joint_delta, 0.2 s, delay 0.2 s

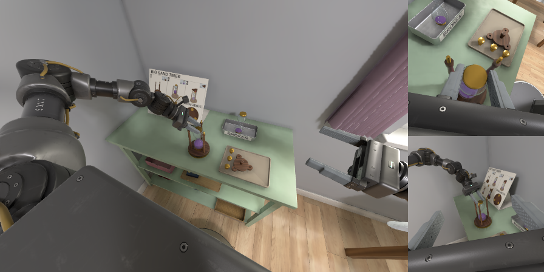R joints 32 45 -7 137 -54 10 -99, 426 -134 1184, 25 97 -7, 97 -24 8, 110. L joints 100 64 -122 111 -22 13 -107, 526 268 977, 29 -69 -66, -92 -39 0, 39. Torso joints 758. Camera 120 34 1451, 59 29 -75, 44 -90 0

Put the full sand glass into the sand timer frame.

R500500500500500500501500 L502498499501496498501513
